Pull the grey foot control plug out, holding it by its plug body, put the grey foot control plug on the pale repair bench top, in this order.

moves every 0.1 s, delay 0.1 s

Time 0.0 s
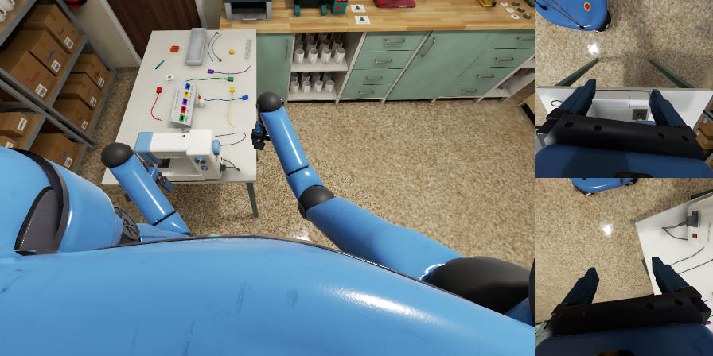C565 R505678361500600500401500514094e537633289 L400686322500600500401500515094e446652261

hold
R500502500 L500501500
R500506500e500507500 L500506500e500507500
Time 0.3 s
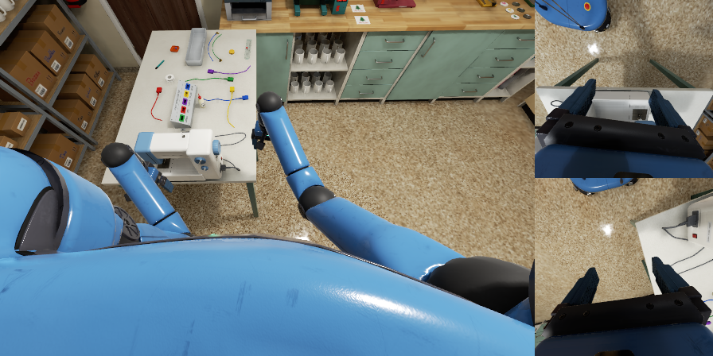C565 R505678361500600500401500514094e537633289 L400686322500600500401500514094e446652261

R500513500e500514500 L500513500e500514500
R500519500e500519500 L500519500e500519500
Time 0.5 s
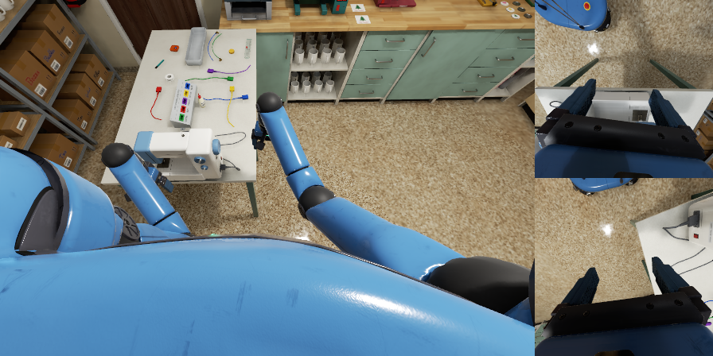C565 R505679361500600500401500514094e537632289 L400686322500600500401500514094e446651262

R500523500e500521499 L500523500e501520499
R500524500e500521499 L500525500e501521499
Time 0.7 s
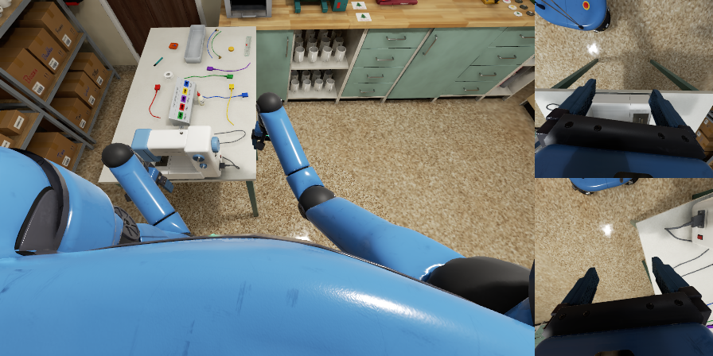C565 R505679361500600500401500515094e537632289 L400687322500600500401500514094e446651261

R500522500e500521500 L500522500e501520499
R500520499e500520500 L500520499e500520500
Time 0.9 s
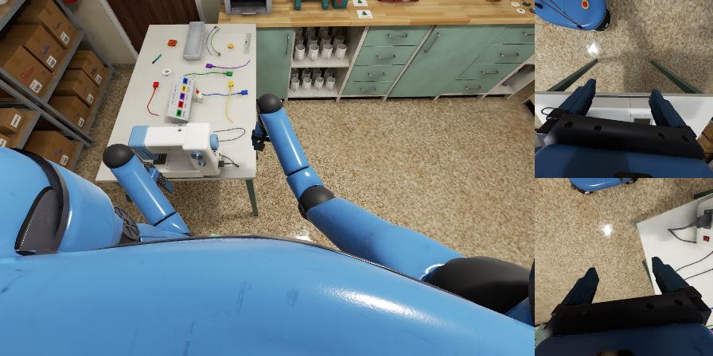C565 R505680361500600500401500515094e537632289 L400688322500600500401500514094e446651261

R500519499e500520500 L500519499e500520500
R500519500e500520500 L501519500e500520500
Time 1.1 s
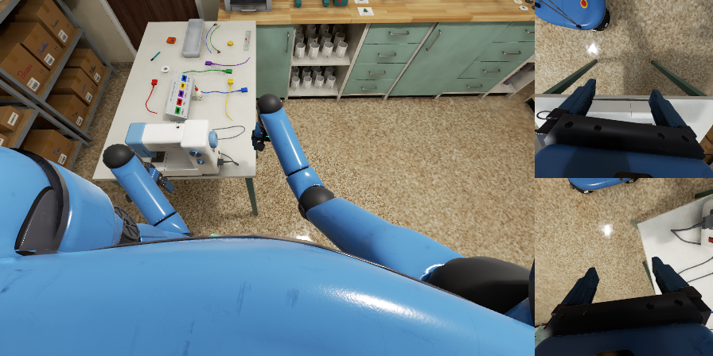C565 R505680361500600500401500515094e537632289 L400688322500600500401500514094e446651261

R500519500e500520500 L501520500e500520500
R500519500e500520500 L500520500e500520500
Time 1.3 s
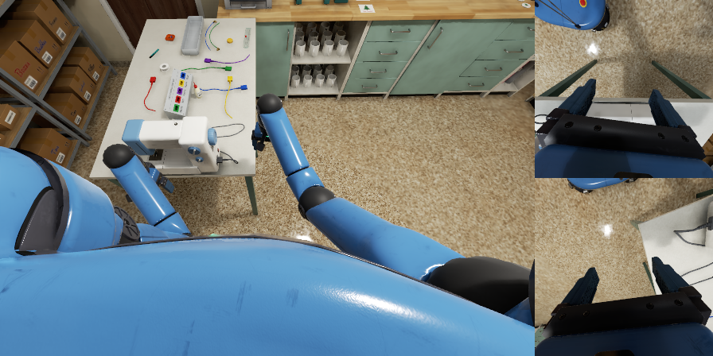C565 R505680361500600500401500514094e537632289 L400688322500600500401500514094e446651261

R500520500e500520500 L500520500e500520500
R500520500e500520500 L500520500e500520500
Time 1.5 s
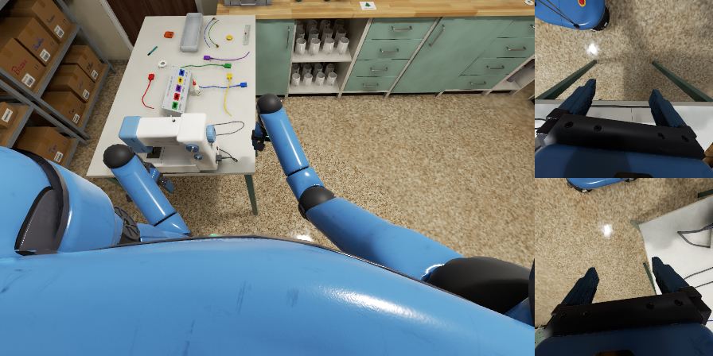C565 R505680361500600500401500515094e537632289 L400688322500600500401500514094e446651261

R500519500e500520500 L500519500e500520500
R500519500e500520500 L500518500e500520500
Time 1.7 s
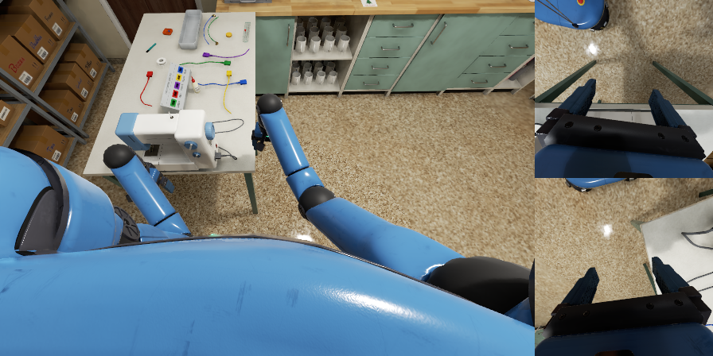C565 R505680361500600500401500515094e537632289 L400688322500600500401500514094e446651261

R500518500e500520500 L500517500e500520501
R500513499e500520501 L500513500e499520501
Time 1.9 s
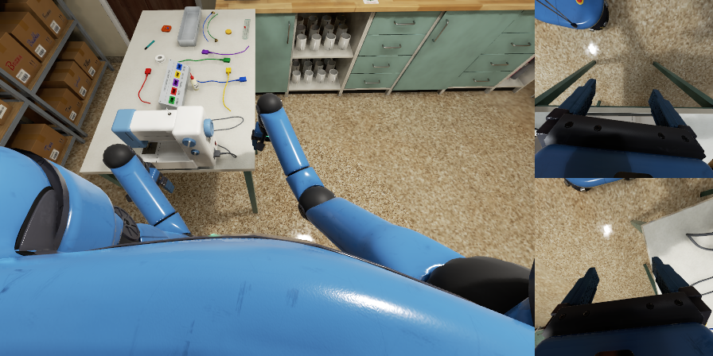C565 R505680361500600500401500515094e537632289 L400688322500600500401500514094e446651261

R500507500e500513500 L500507500e499513501
R500502500
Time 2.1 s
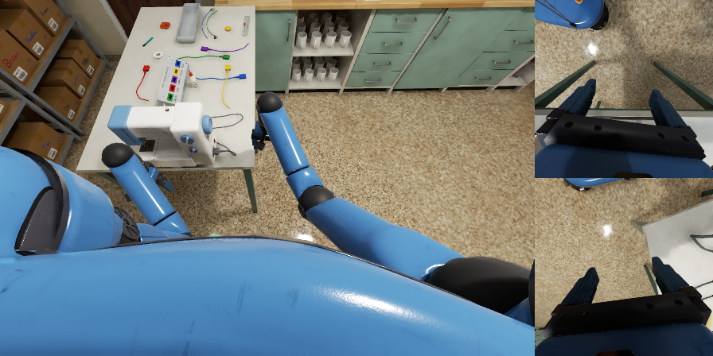C565 R505678361500600500401500515094e537632289 L400686322500600500401500514094e446651261

hold
hold
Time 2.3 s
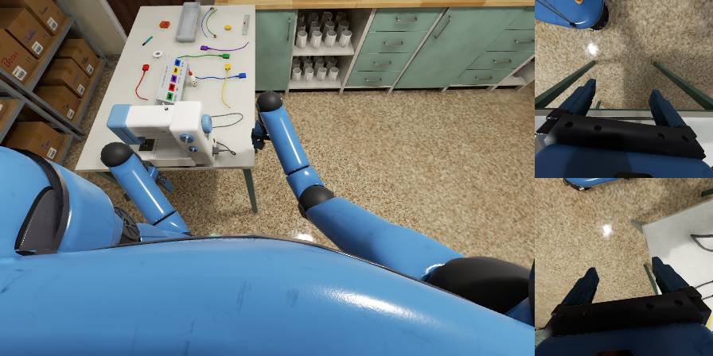C565 R505678361500600500401500514094e537633289 L400686322500600500401500514094e446652261

hold
hold
R496500500501496501460
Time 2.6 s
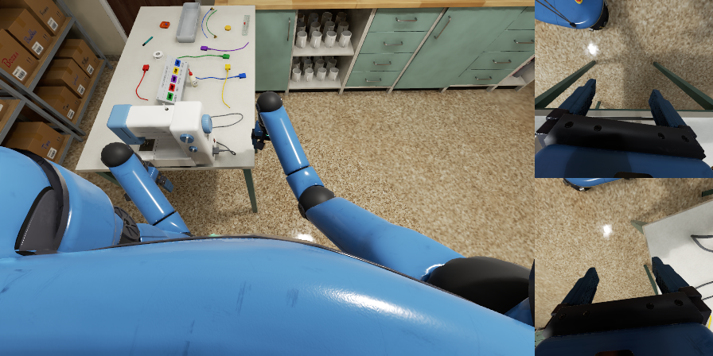C565 R505678361500600500401500515094e536633289 L400686322500600500401500514094e446652262

R492499501502491502460
R489498501503487503460 L500500499
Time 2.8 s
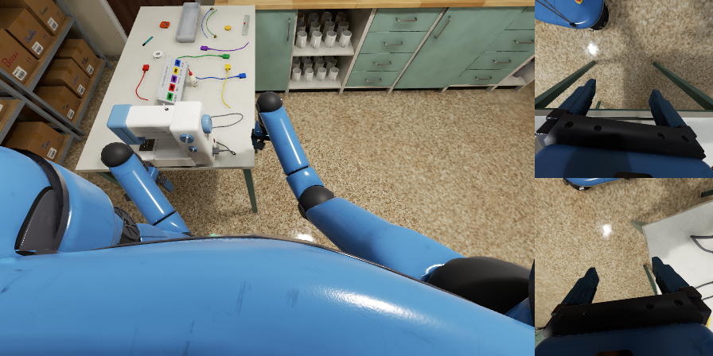C565 R505678361499600501401499512094e536633289 L400686322500600500401500514094e446652261

R487498501504484503500
R486498500505483503500
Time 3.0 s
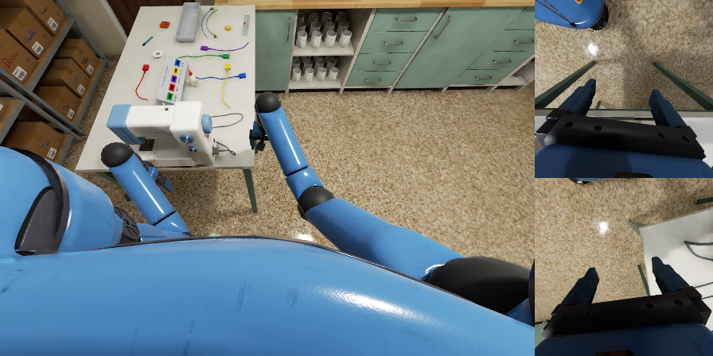C565 R502678362497600503400497502094e536634288 L400686322500600500401500514094e446652261

R485498501504483504500
R485498501504484504460
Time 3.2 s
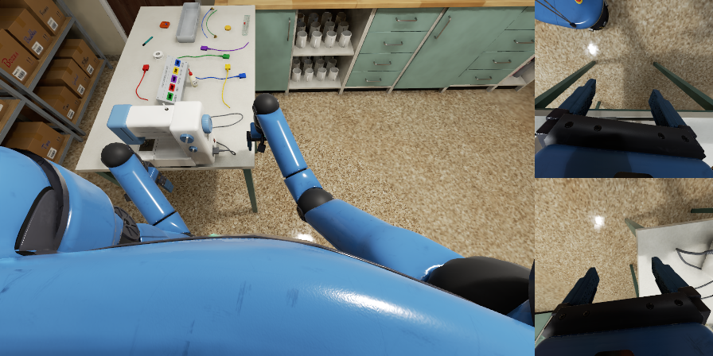C565 R499677362494600506401495489086e536634287 L400686322500600500401500514094e446652261

R486498501504484504472
R486498500504483504500
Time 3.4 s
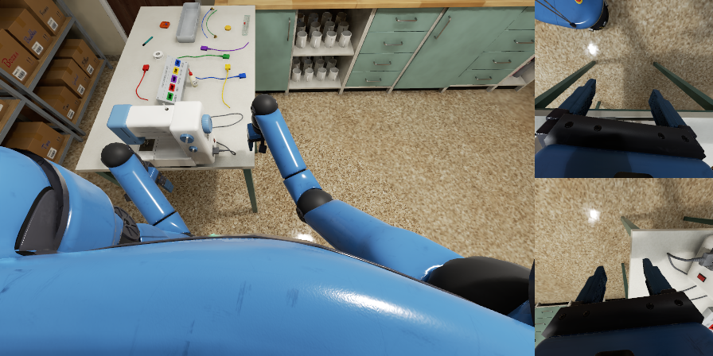C565 R496677362490599508403492476057e535634287 L400686322500600500401500514094e446652261

R485498500504483504500 L500500500
R485498500504483504500
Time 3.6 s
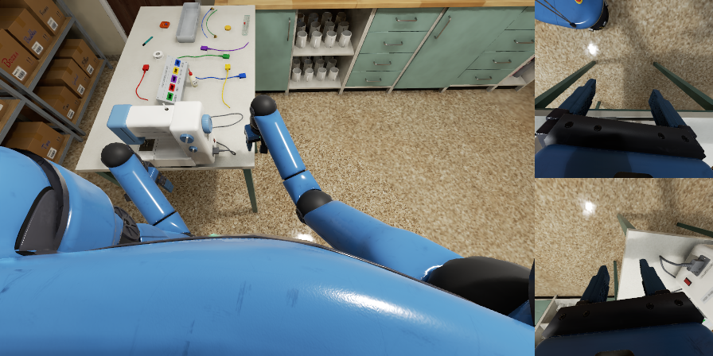C565 R493677362486599509407490464050e535635286 L400686322500600500401500514094e446652261

R485498500504483504500
R486498500504484503500
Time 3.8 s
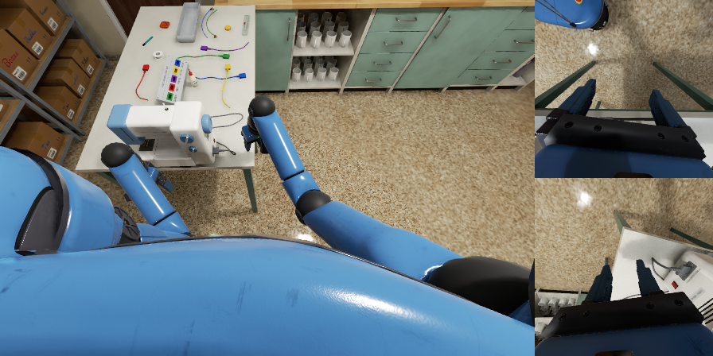C565 R489676362482598510413489451043e535635286 L400686322500600500401500514094e446652261

R486497500505484503500
R486497500504483504500
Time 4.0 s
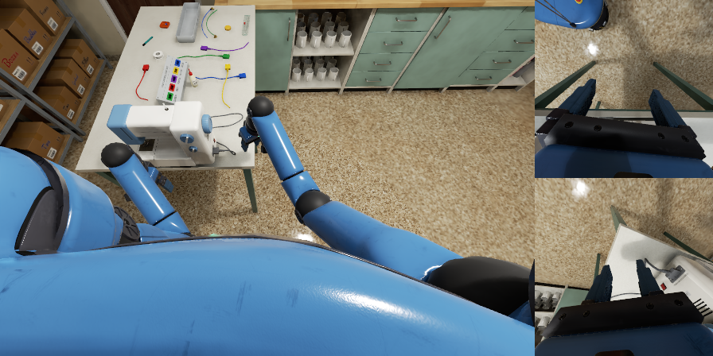C565 R486676362478597511420489441043e534634286 L400686322500600500401500514094e446652261

R485498500504483504500
R485498500504484504500
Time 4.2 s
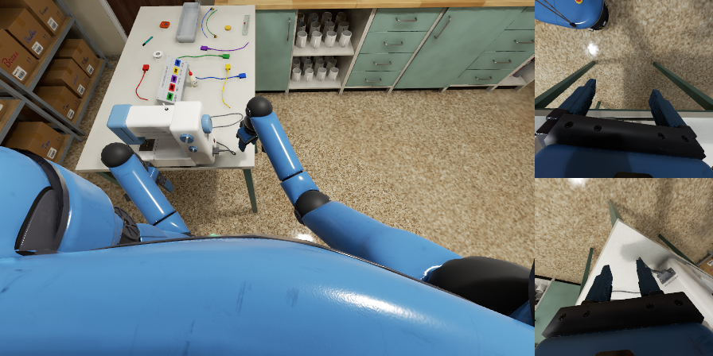C565 R483675362474596511429489430043e534634286 L400686322500600500401500514094e446652261

R485497500504484504500
R485497500504483504500
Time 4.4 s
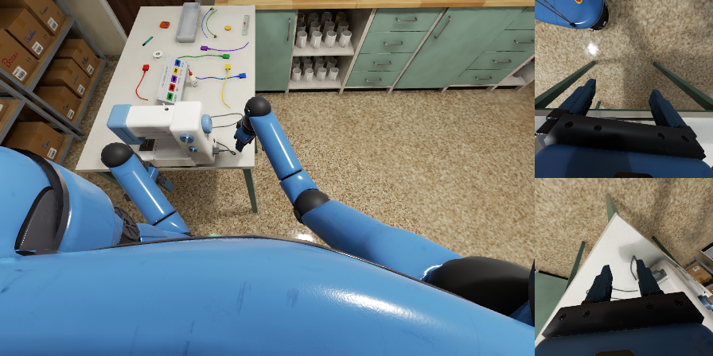C565 R479675362470595510439489422043e533634287 L400686322500600500401500514094e446652261

R486498499504483504500
R486498499504483504500
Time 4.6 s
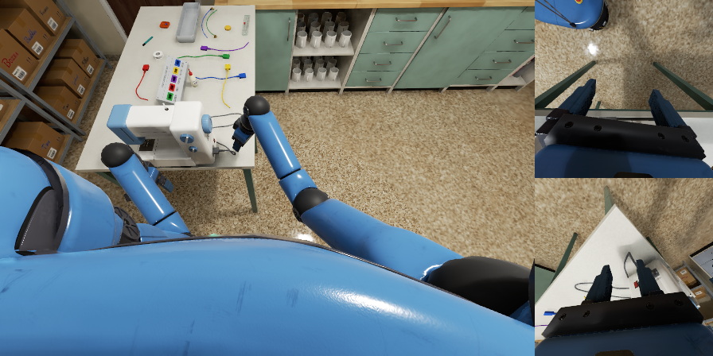C565 R476674362466594509450490414043e532633287 L400686322500600500401500514094e446652261

R486497499504483504500
R486497499504484503500
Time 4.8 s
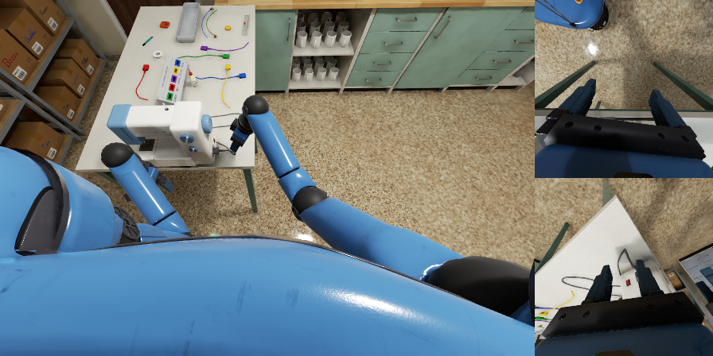C565 R473674362462592507462492408043e532632288 L400686322500600500401500514094e446652261

R486497500505484503500
R486498500504484504500
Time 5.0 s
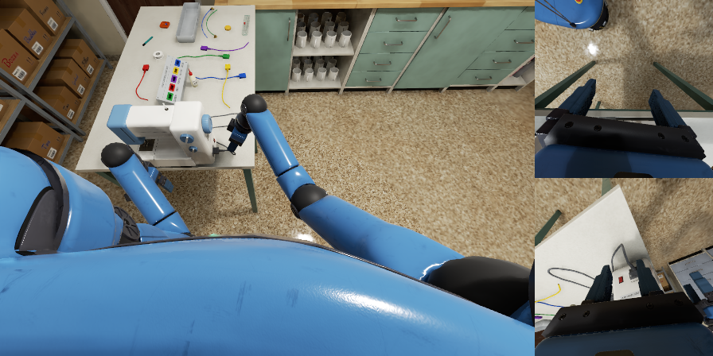C565 R470673362459591505474494404043e531631289 L400686322500600500401500514094e446652261

R487498499503485504500
R490498499503487503500
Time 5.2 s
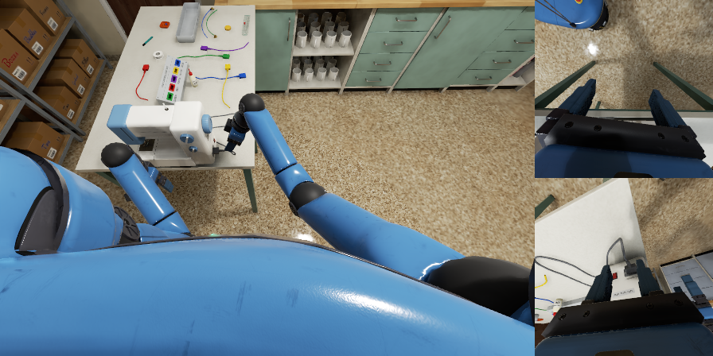C565 R467673362456590503487496401043e530630291 L400686322500600500401500514094e446652261

R492498499503490502500
hold
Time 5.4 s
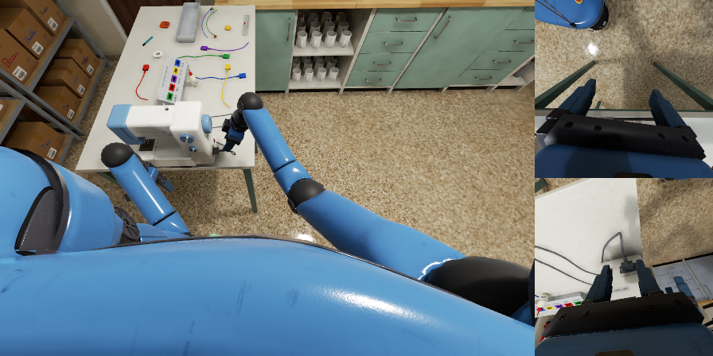C565 R464673362454589500497499400043e529628292 L400686322500600500401500514094e446652261

hold
R500500500500500500500
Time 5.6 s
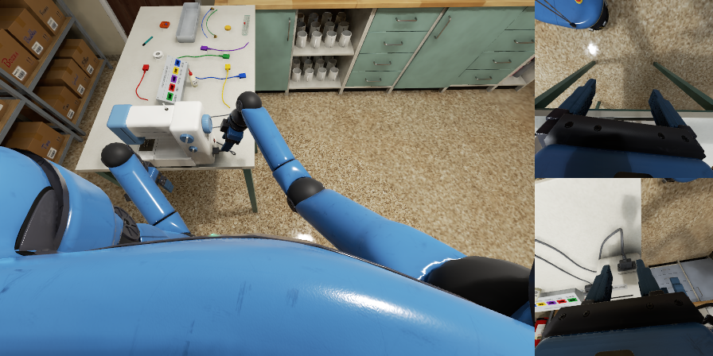C565 R463672362453588499502500400043e529628292 L400686322500600500401500514094e446652261

hold
R499501500
R494507499
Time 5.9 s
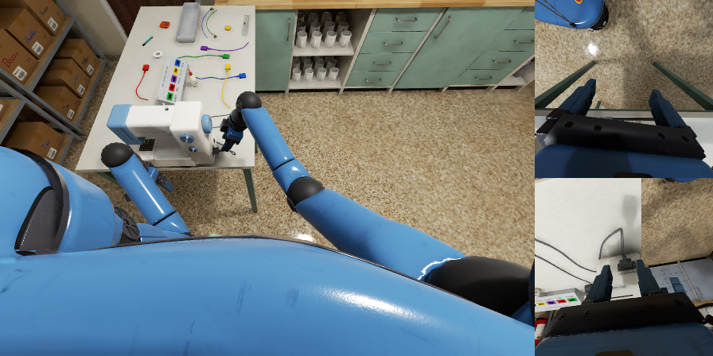C565 R463672362453588499502500400043e529628293 L400686322500600500401500514094e446652261

R488512499
R484515499
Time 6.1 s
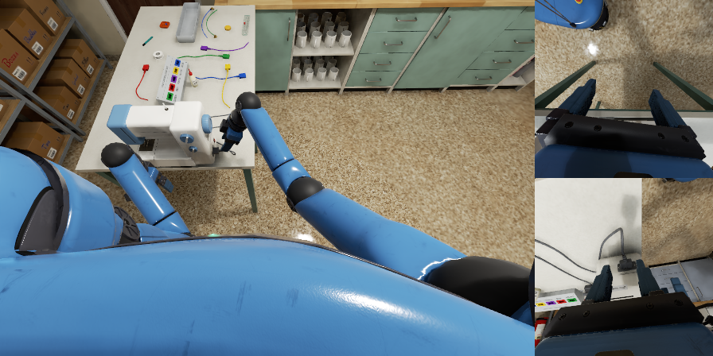C565 R462674362453588499502500400043e528627293 L400686322500600500401500514094e446652261

R483516499
R486513499
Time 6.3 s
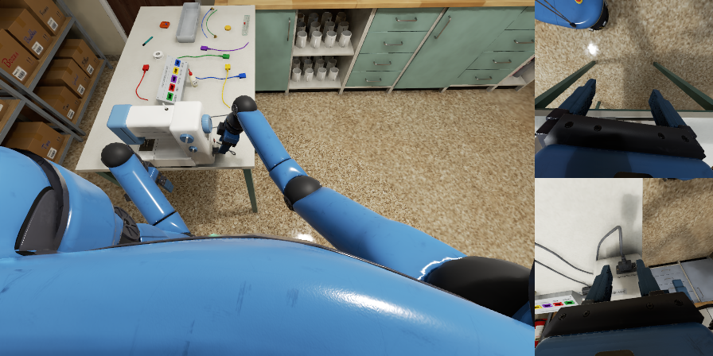C565 R458677362453588499502500400043e526626293 L400686322500600500401500514094e446652261

R490509499
R494506500
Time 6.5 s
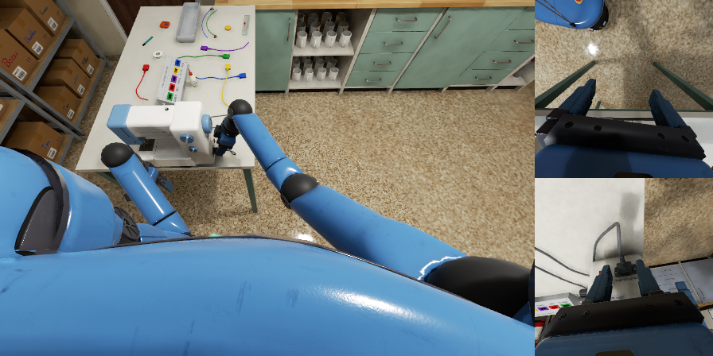C565 R455680361453588499502500400043e524624294 L400686322500600500401500514094e446652261

R497504500
R498502500
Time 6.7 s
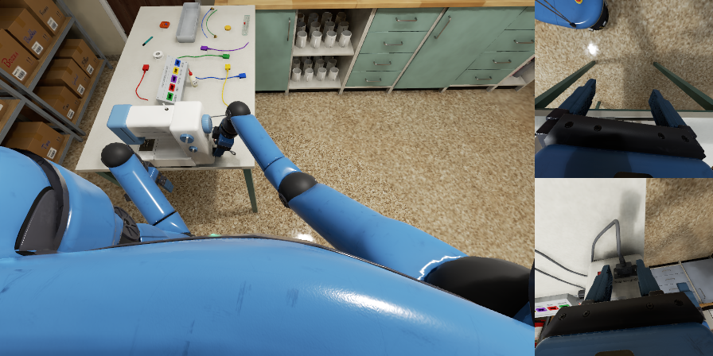C565 R453682361453588499502500400043e523623294 L400686322500600500401500514094e446652261

hold
hold
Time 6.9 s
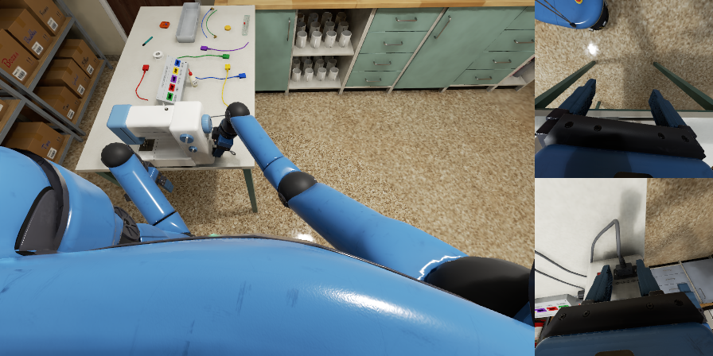C565 R453682361453588499502500400043e523623294 L400686322500600500401500514094e446652261

R500500499500500500472
hold
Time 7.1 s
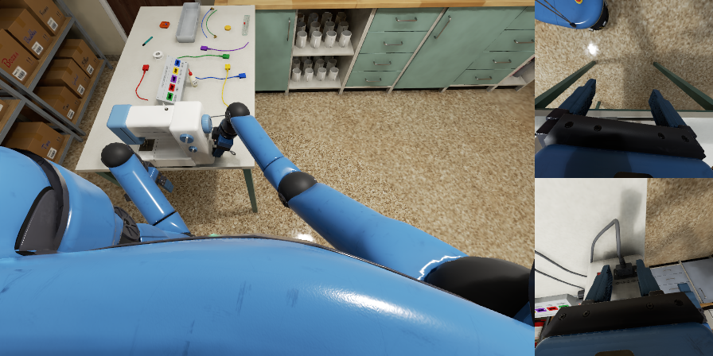C565 R453682361453588499501500400043e523623294 L400686322500600500401500514094e446652261

hold
R500499500
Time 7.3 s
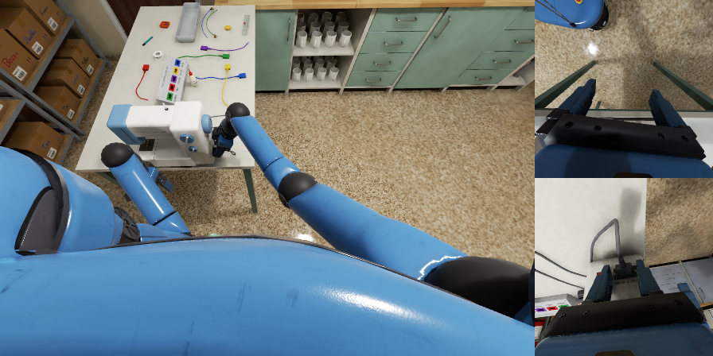C565 R453682361453588499501500400037e523623294 L400686322500600500401500514094e446652261

hold
hold
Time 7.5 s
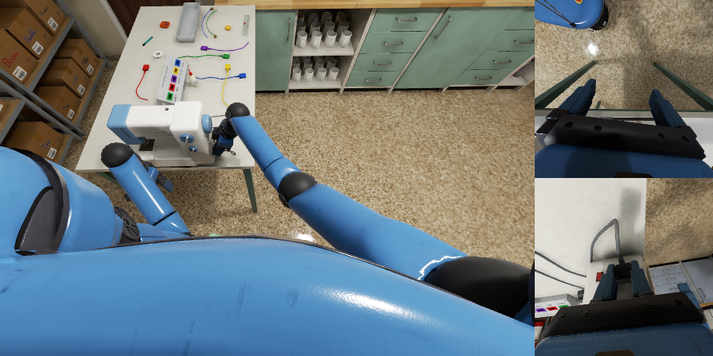C565 R453682361453588499501500400027e523623294 L400686322500600500401500514094e446652261

hold
R502499500
R504499500
R508499500
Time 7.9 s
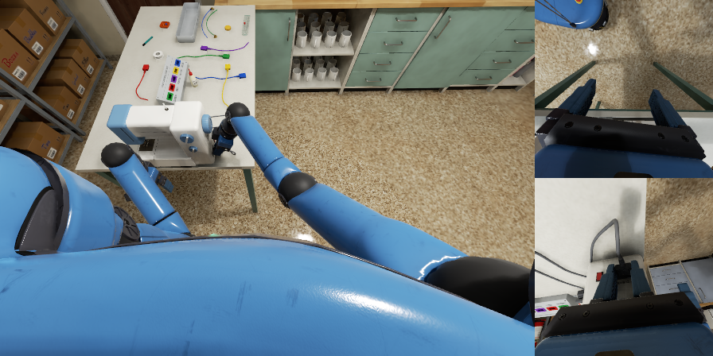C565 R453682361453588499501500400027e523623294 L400686322500600500401500514094e446652261

R512499500
R516499500
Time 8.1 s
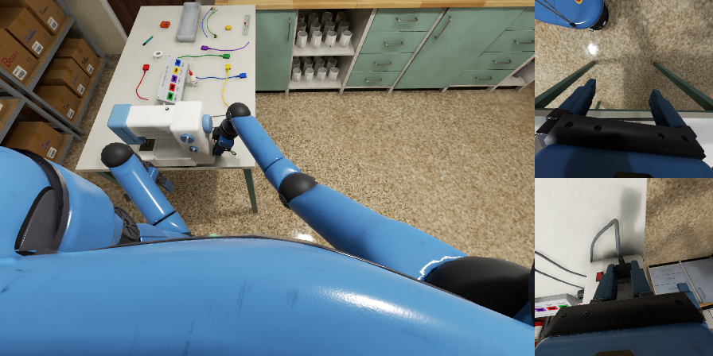C565 R454682361452588499502500400027e524624294 L400686322500600500401500514094e447652261

R518499500
R516500500
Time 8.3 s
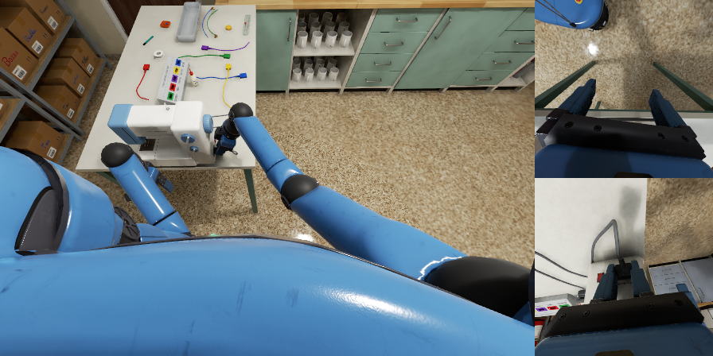C565 R457682361452588499502500400027e526625293 L400686322500600500401500514094e447652261

R510500500
hold
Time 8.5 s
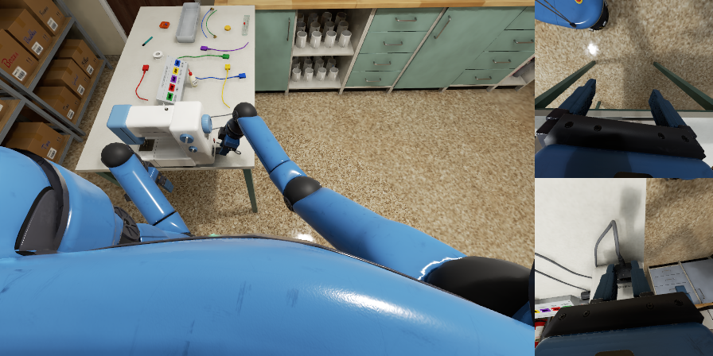C565 R459682361453588499502500400027e526627293 L400686322500600500401500514094e445652262

hold
hold
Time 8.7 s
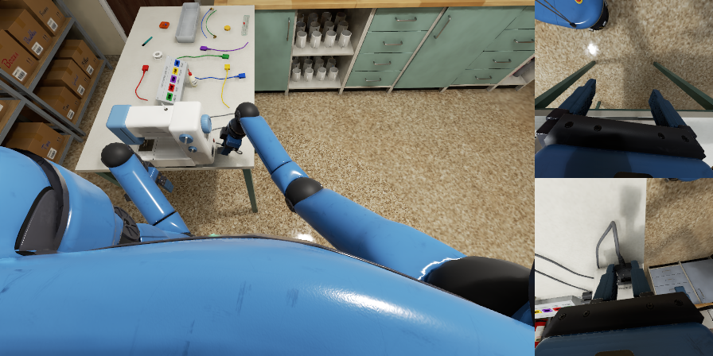C565 R460682361453588499501500400027e527627292 L400686322500600500401500514094e445652261

hold
hold
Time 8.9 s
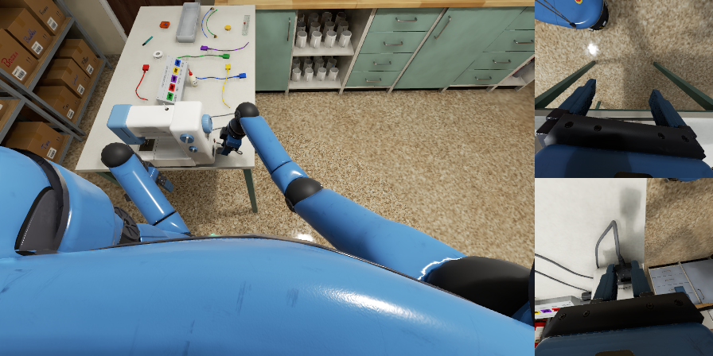C565 R461682361453588499502500400027e528627292 L400686322500600500401500514094e446652261

R501500500
R502502500500498498500
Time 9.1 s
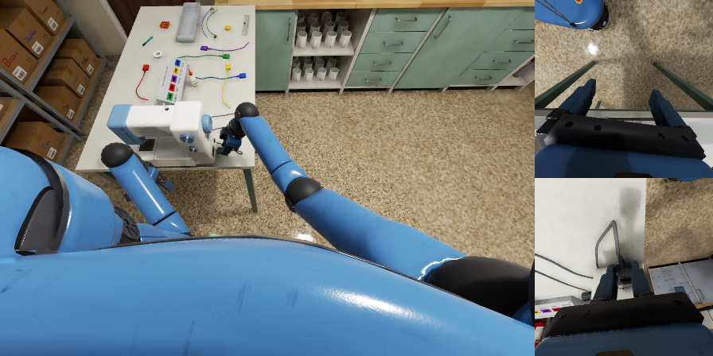C565 R460682361453588499502500400027e527627292 L400686322500600500401500514094e446652261

R503505501500496496500
R505509501501493493500
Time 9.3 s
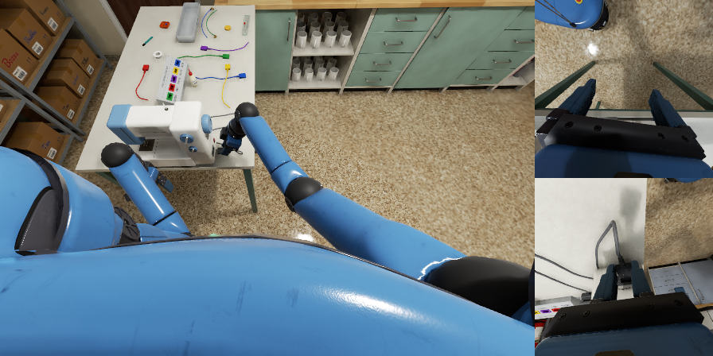C565 R461683361454589499503500400027e527627293 L400686322500600500401500514094e446652261

R507512501502491490500
R507512501502491489500
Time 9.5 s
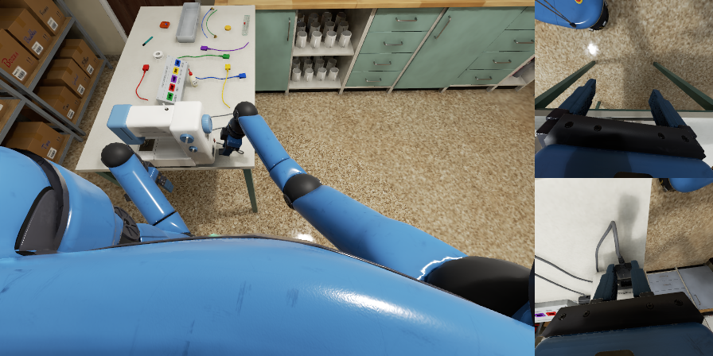C565 R462685362458591497508500400027e526625294 L400686322500600500401500514094e446652261

R507510501501491490500
R505510501501493493500
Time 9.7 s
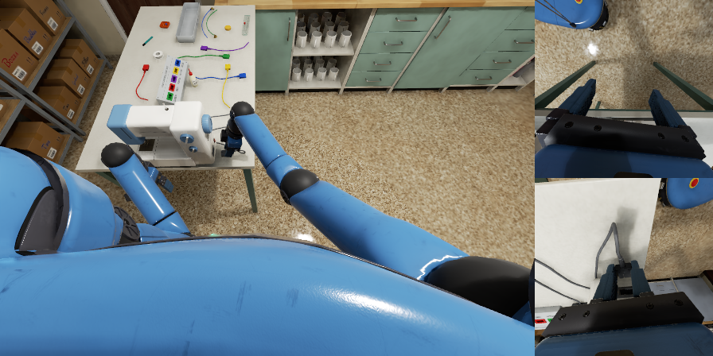C565 R463688362466594495515501401027e524621296 L400686322500600500401500514094e446652261

R503510500
R502508500500500499500
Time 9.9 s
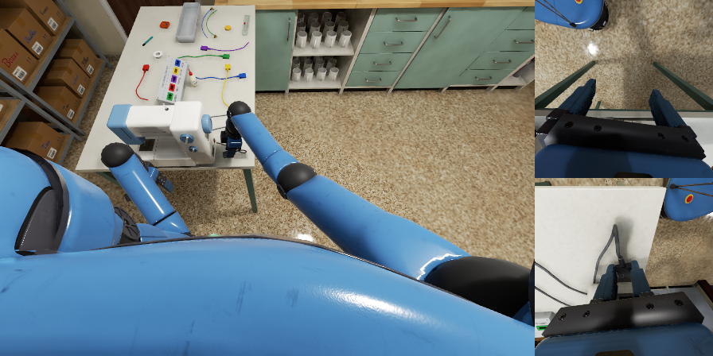C565 R465690362472596494521500402027e522618299 L400686322500600500401500514094e446652261

R501506500
R500503500
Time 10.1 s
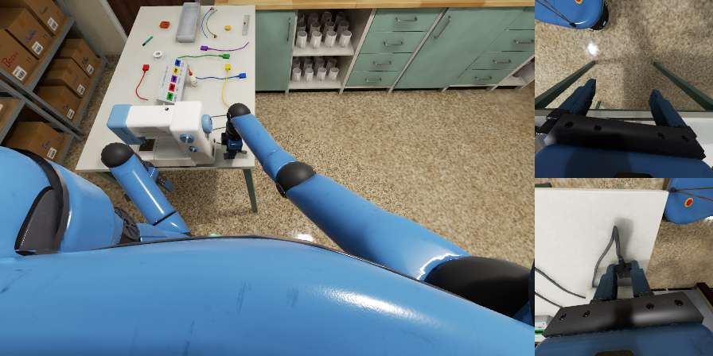C565 R465692362473596494521500402027e521617299 L400686322500600500401500514094e446652261

hold
hold
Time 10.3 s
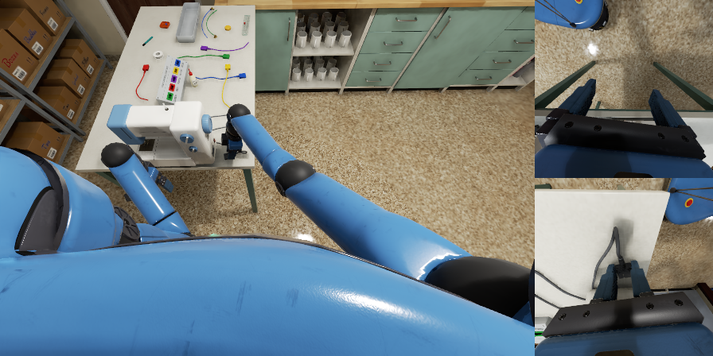C565 R465693362473596494521500402027e521617299 L400686322500600500401500514094e446652261

R500501500500500500519
hold
hold
